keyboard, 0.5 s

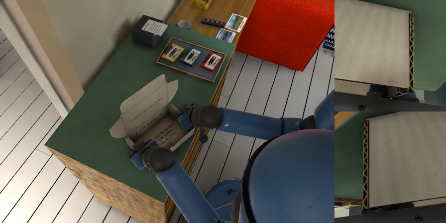R 37 880 515, -43 77 47, -74 0 -68, 13. L -114 877 369, -43 78 46, -74 -1 -68, 13. Base. Camera 903, 0 85 52, 100 0 0

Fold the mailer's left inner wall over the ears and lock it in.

R> x13 L> f1 z15
